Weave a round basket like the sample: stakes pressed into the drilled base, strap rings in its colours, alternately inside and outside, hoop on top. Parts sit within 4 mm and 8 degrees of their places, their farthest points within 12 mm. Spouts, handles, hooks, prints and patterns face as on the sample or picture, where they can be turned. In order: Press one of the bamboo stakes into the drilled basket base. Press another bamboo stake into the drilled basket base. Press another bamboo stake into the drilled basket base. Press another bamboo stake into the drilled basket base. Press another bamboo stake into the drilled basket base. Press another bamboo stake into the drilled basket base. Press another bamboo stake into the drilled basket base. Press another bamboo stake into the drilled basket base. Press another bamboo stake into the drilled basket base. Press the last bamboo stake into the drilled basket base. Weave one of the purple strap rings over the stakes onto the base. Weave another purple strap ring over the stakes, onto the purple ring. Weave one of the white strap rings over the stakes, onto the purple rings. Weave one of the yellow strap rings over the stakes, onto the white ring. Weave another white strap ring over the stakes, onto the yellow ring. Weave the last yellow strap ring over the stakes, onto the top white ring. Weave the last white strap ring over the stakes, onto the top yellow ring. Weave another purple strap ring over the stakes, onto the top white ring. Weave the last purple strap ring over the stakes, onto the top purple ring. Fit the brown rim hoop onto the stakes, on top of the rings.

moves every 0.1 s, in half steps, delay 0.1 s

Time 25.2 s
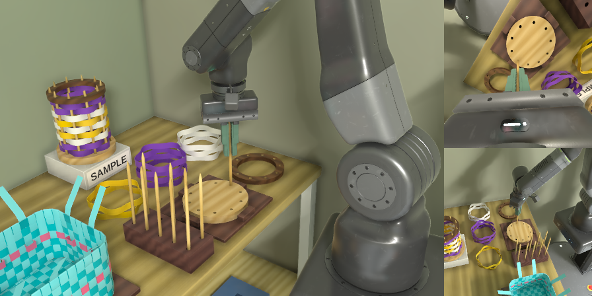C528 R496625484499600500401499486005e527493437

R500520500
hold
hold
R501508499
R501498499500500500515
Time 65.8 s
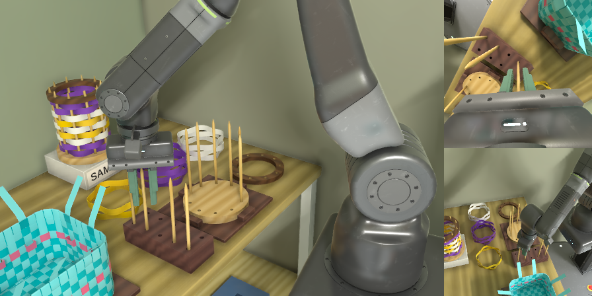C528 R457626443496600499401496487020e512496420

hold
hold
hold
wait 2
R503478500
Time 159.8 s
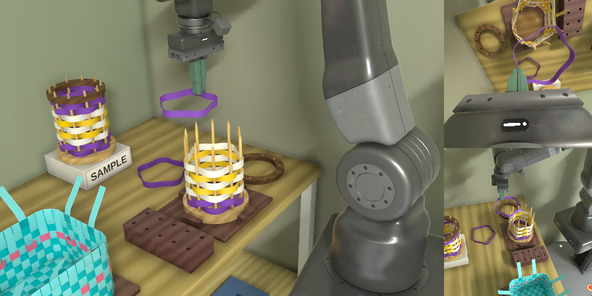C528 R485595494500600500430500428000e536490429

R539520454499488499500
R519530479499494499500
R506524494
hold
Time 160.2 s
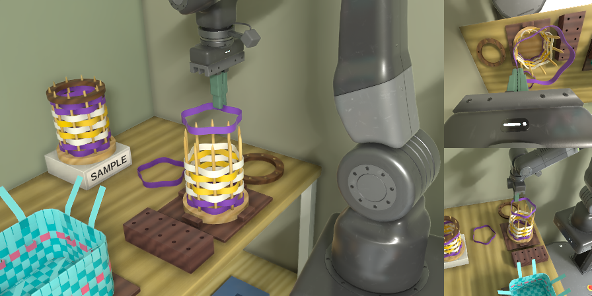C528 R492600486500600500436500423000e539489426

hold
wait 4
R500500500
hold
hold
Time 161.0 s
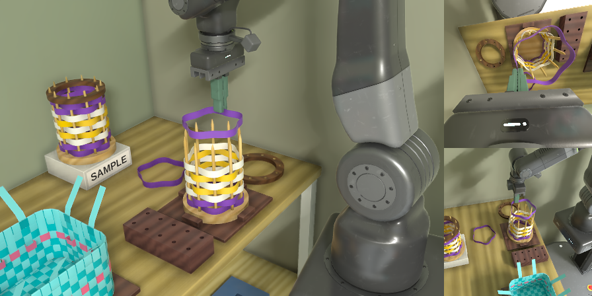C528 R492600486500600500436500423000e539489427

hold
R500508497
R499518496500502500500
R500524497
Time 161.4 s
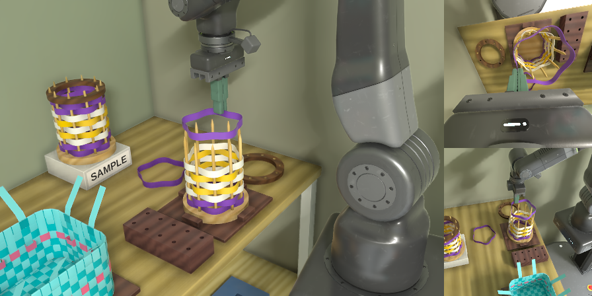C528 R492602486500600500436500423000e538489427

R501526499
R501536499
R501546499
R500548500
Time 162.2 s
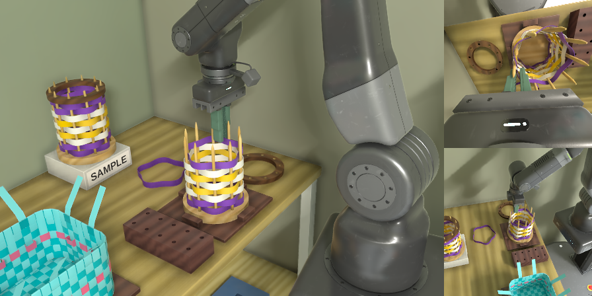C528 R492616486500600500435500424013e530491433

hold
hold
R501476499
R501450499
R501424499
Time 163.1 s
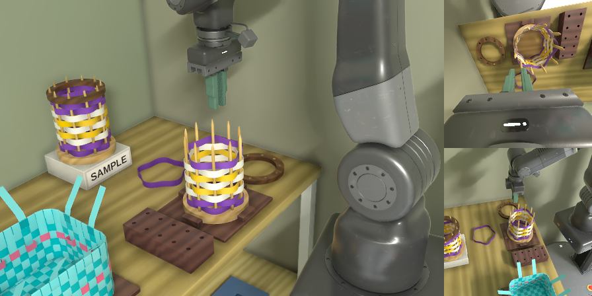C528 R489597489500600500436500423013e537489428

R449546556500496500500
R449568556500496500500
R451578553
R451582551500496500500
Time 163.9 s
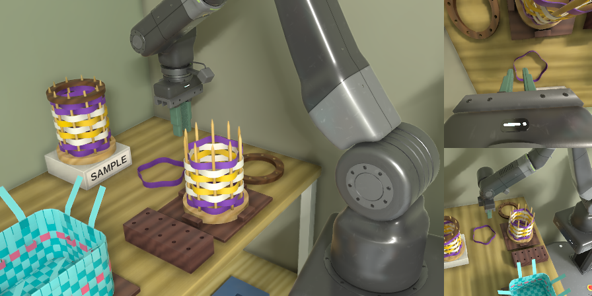C528 R467628513500600499440500420020e507508456

R457576545
R466560536501498501500
R477540525501498501500
R490518510
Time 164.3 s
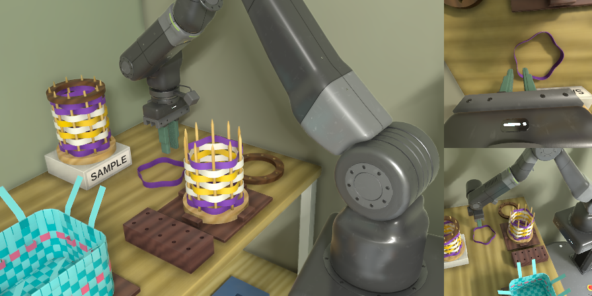C528 R460642521500600500442500419020e497519465

R499504501
hold
hold
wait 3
R500496497
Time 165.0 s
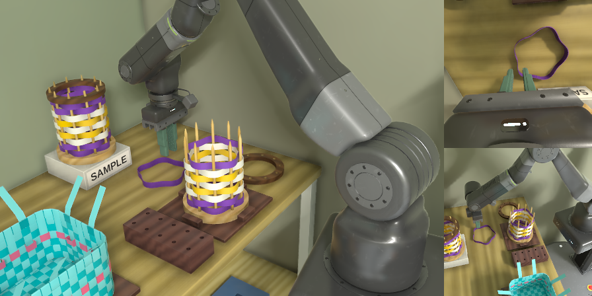C528 R459643522500600500442500419020e497520466

hold
hold
hold
R503512497
R503524497500502500500
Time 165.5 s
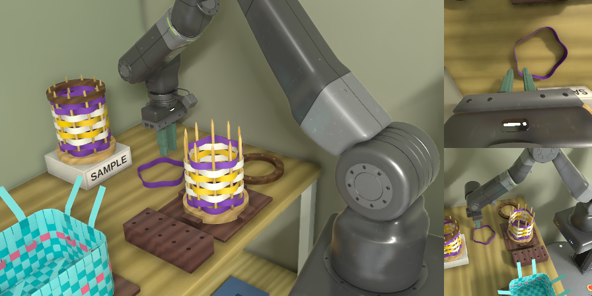C528 R459644521500600500442500419020e497520466

R501528499
R501522499500502500500
R501512499
hold
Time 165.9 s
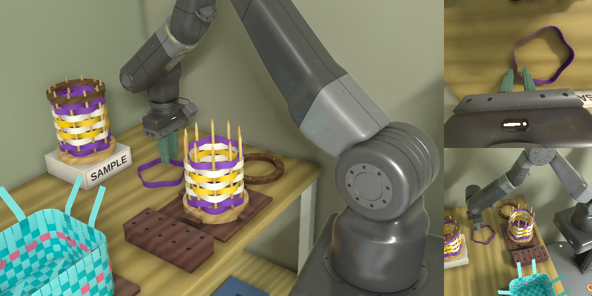C528 R459648521500600500441500420020e495523468

hold
R501498499500500500480
hold
hold
hold
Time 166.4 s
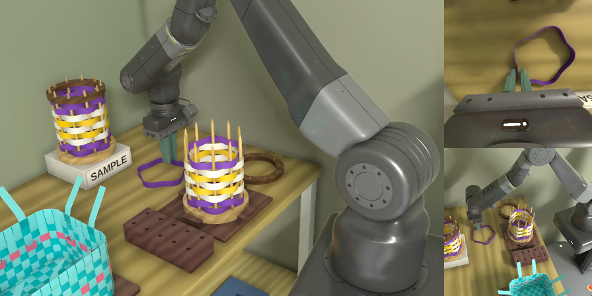C528 R460648521500600500441500420000e495523468

hold
hold
R500478497
R501452496500498500500
R506422492500492500500
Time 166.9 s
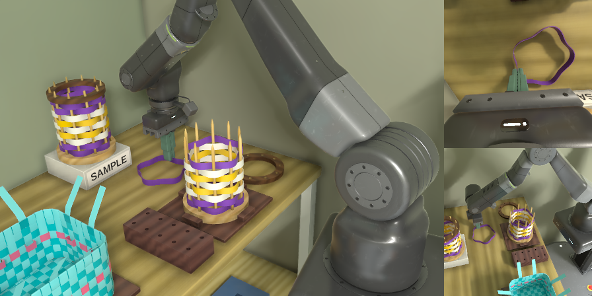C528 R459644521500600500441500419000e497520466

R510404487500486500500
R510394485500482500500
R511394483500480500500
R511394483500478500500
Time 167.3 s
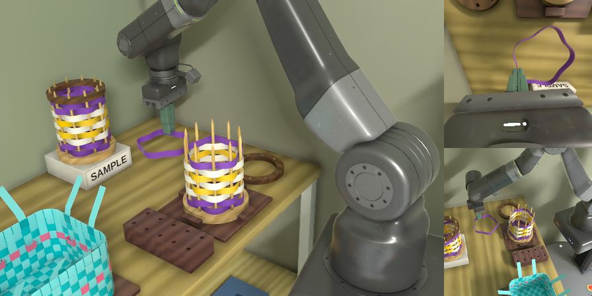C528 R462619518500600500453500412000e505509458

R513396479500478500500
R519400470500476500500
R527408459500476500500
R541430442500474500500
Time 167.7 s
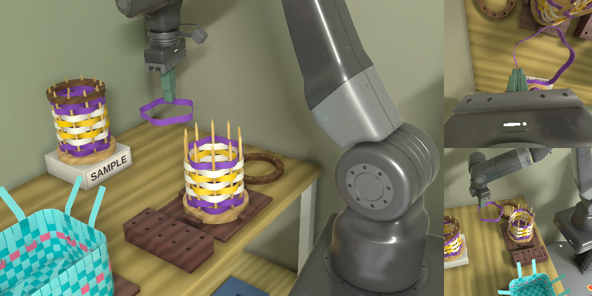C528 R465601513500600500468500405000e516500447

R552456427500474500500
R559480414499476499500
R559494411499478499500
R556502420500482500500
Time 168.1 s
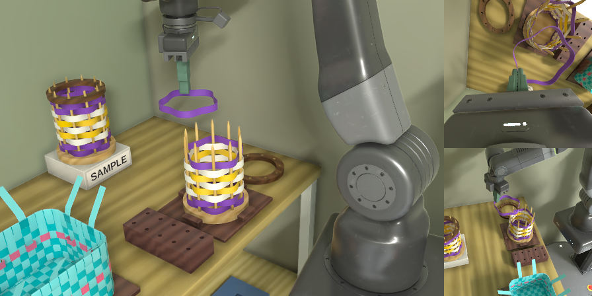C528 R477595496500600500485500401000e529492434

R549508433500484500500
R530520456500490500500
R513528479499496499500
R503520494499498499500
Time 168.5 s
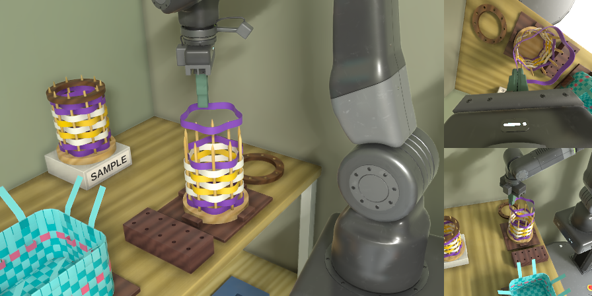C528 R484599486500600500493500400000e535489428

R500508500
hold
hold
hold
R500506497
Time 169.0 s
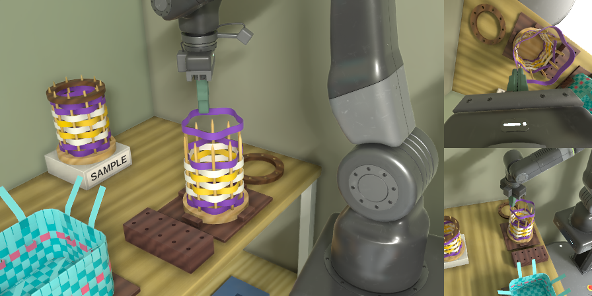C528 R484600486500600500494500400000e535490428

R499516499
R499522499
R501522499
R501526499
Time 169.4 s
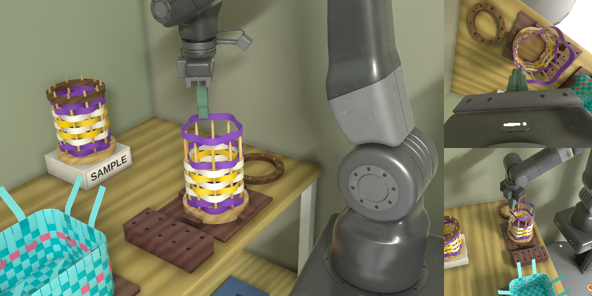C528 R484605486500600500494500400000e532490430

R501530499
R500534500
R501532499500500500513
R501520499
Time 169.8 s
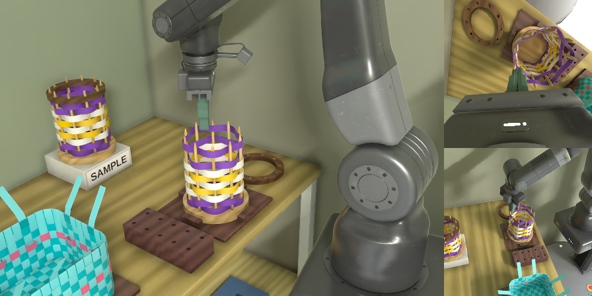C528 R484612486500600499494499400000e529492433

hold
hold
hold
hold
R501478499
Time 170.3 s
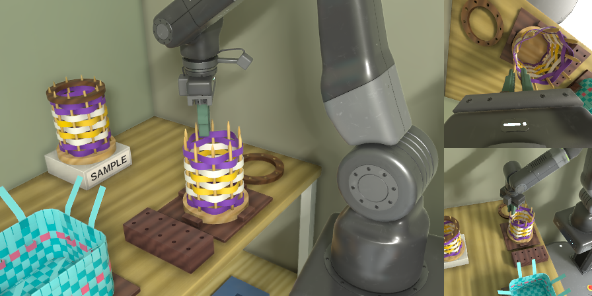C528 R484612486500600500494500400013e528492433

R501452499
R507428501
R516416504500498500521
R541432513500494500500
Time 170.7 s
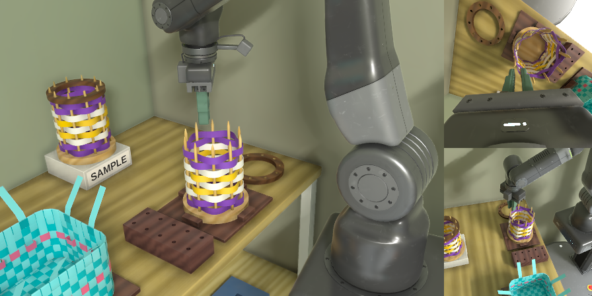C528 R485601486500600500494500400013e536489428

R569460522500490500500
R589488528500488500500
R594510530500484500500
R583542528501482499500
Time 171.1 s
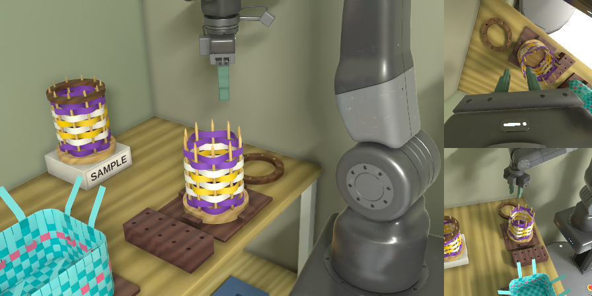C528 R500594491499600500502500400034e544488425

R566570522501482499500
R544590513501484499500
R525600509500486500500
R516604504500486500500
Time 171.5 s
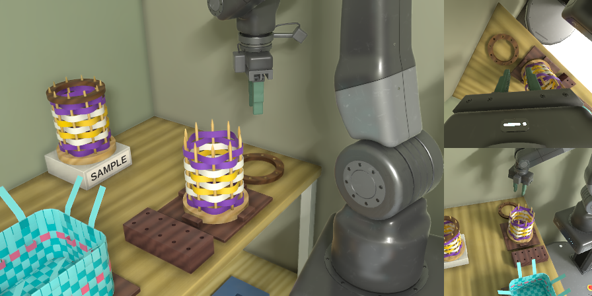C528 R513613495500600499515499401034e539490434

R514604503501486499500
R514602503501486499500
R514598503500486500500
R511578503500490500500
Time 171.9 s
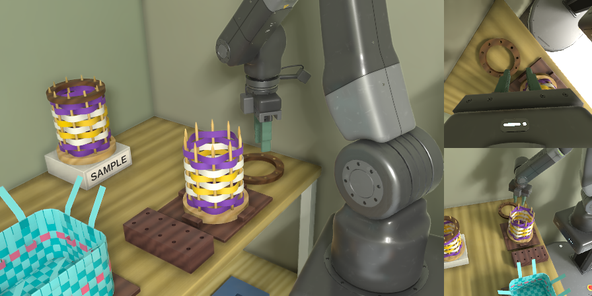C528 R516635496500600499526499403034e528497451

R507552501501492501500
R504524499
hold
hold
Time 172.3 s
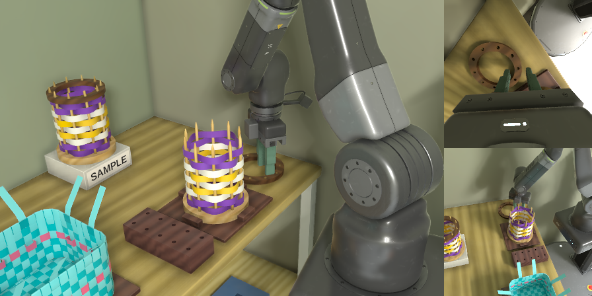C528 R516642497500600500529500404034e525500457

R500498497
hold
hold
hold
R500514500
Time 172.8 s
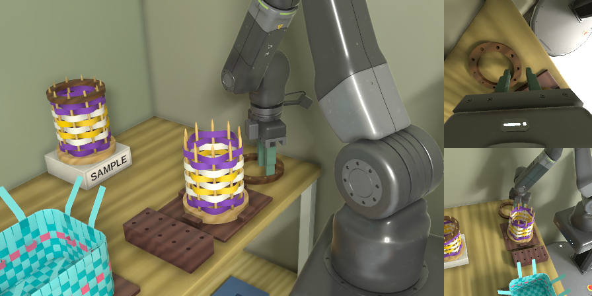C528 R516642497500600500529500404034e525500457

R500528500
R500534500
R500530497500498500500
R500516497
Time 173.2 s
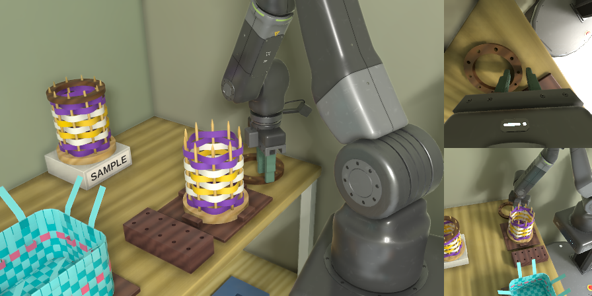C528 R516649497500600499530500405034e521504462

hold
hold
R501500499501500499466
hold
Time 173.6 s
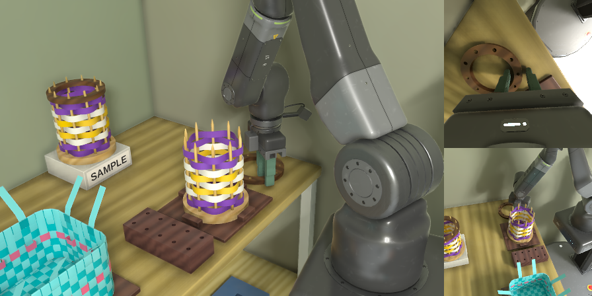C528 R516649497500600500530500405034e520505463

R499500499500500500500
hold
hold
hold
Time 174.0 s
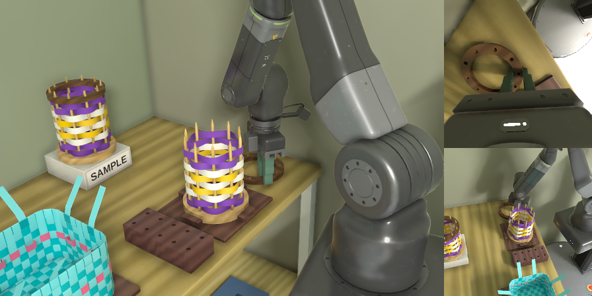C528 R516649497500600500530500405019e520505463

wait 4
R501478499
R501452499
R501424499
R500404497
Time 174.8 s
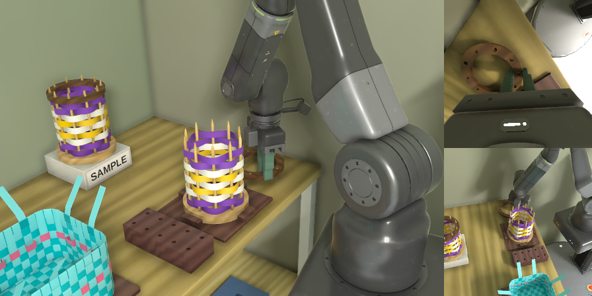C528 R516643497500600500530500405019e525500455

R500394497
R500392497
R500394497
R497396494
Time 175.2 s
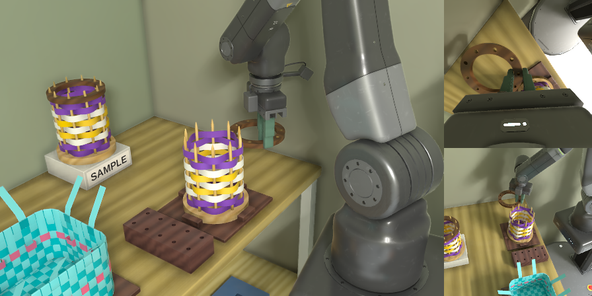C528 R516620497500600500530500405019e538491438

R489406477500494500500
R476418459500488500500
R464446435500480500500
R454474416500476500500
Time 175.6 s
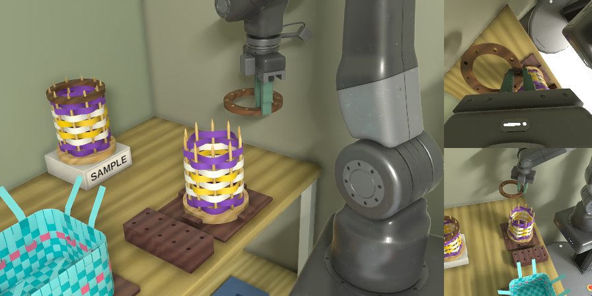C528 R513601490500600500536500407019e547487422

R448492408499474501500
R448498408499474501500
R453500415499476501500
R457502425499478501500
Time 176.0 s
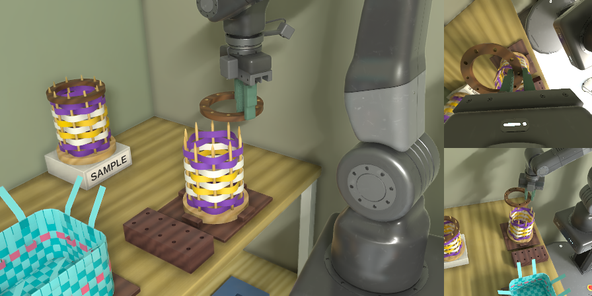C528 R502599471500600500553500415019e553487415

R471510447499484501500
R485516473
R494512491500498500500
hold
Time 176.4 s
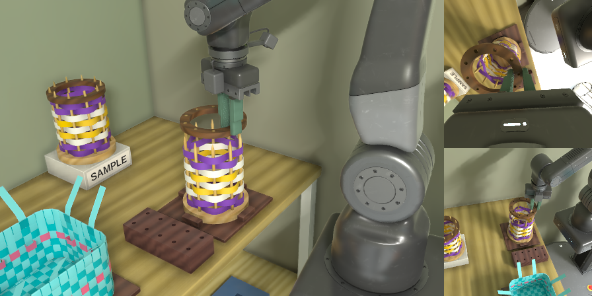C528 R497601462500600500561500421019e553487414

hold
hold
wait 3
R499502501
hold
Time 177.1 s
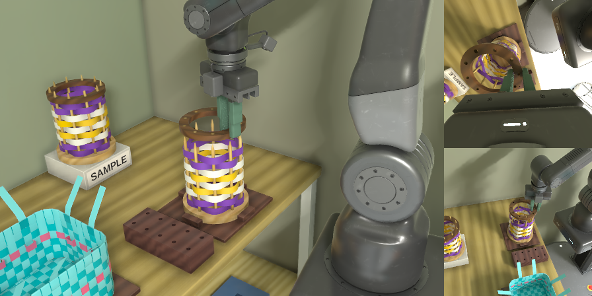C528 R497602462500600500561500421019e553487415

hold
hold
R501506499
R500514497
R500518497
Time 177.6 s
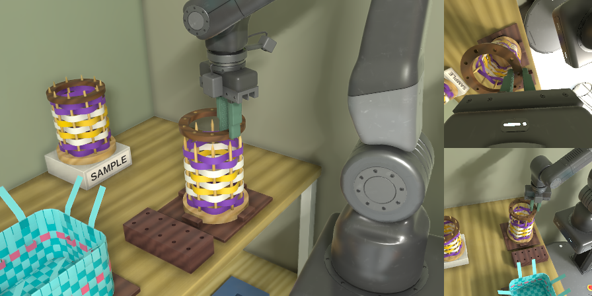C528 R497603462500600500561500421019e551487415

R499516499
R500516500
R501514499
R501512499
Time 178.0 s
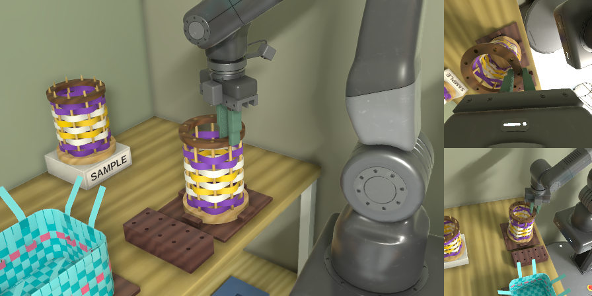C528 R496606462500600500561500421019e549487416

hold
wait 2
R500500500
R500498500500500500515
hold
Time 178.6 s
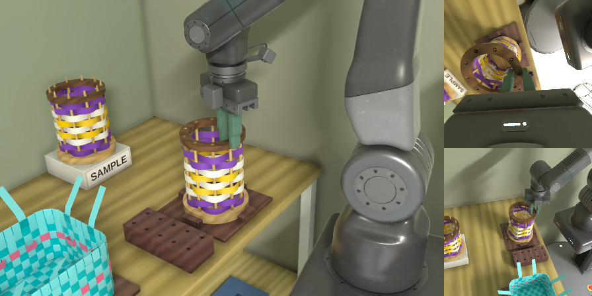C528 R496607462500600500561500421019e549487417

hold
hold
hold
hold
R500498500500500500540
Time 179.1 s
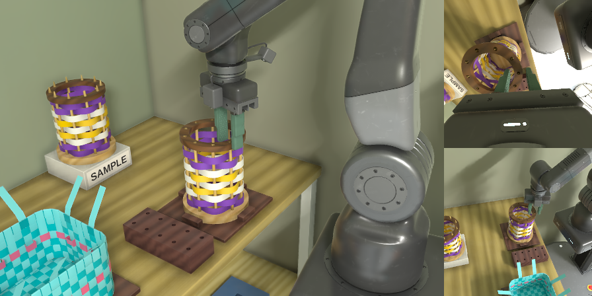C528 R496607462500600500561500421034e549487416

R500488500500494500540
R497480503500488500540
R490482513500484500528
R483490522500480500500
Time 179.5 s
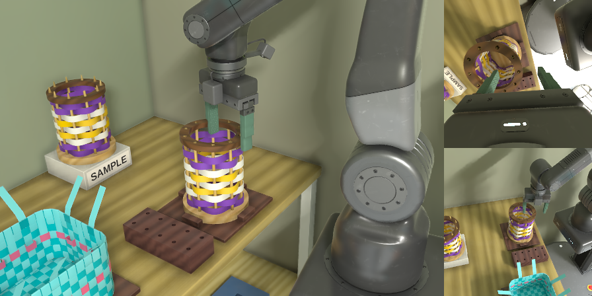C528 R496604462500600500565500424102e550487416

R480498528500480500500
R480500528500482500500
R479500530500482500500
R479502527500482500500
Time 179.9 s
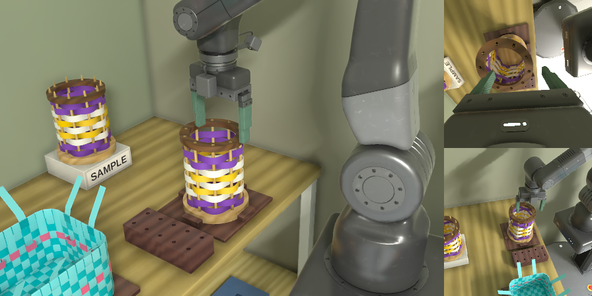C528 R492603468500600500576500435102e544487420

R483506522500486500500
R489508517500490500500
R496512507
R499516501
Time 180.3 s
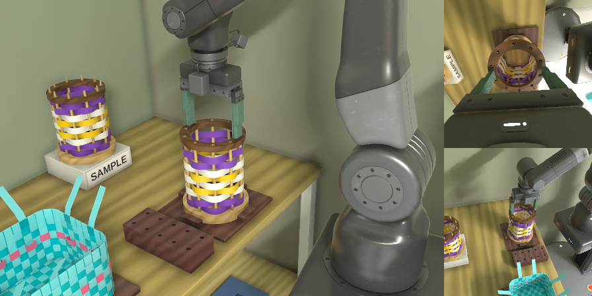C528 R488605473500600500582499442102e539488423

R499518499
R501520499
R501522499
R501522499
